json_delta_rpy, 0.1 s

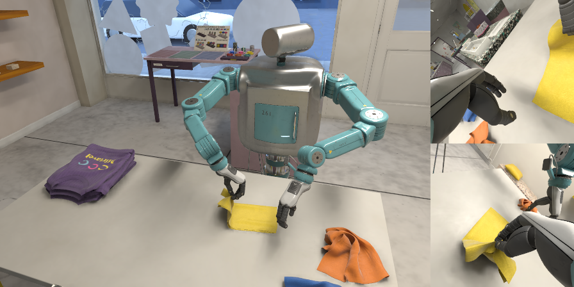R 578 -81 898, 1 -11 -99, -10 99 -11, 0, tips 17 47 122, 22 56 126, 5 51 124. L 641 126 893, 0 0 -100, -94 35 0, 46, tips 15 -16 124, 21 -77 126, 4 -77 126. Base. Camera 1457 180 1618, -82 -30 -48, -32 95 -4

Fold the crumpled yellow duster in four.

{"right": {"position": {"x": -0.6, "y": 6.0, "z": 0.9}, "rotation": {"roll": -1.2, "pitch": -0.3, "yaw": 0.0}}}
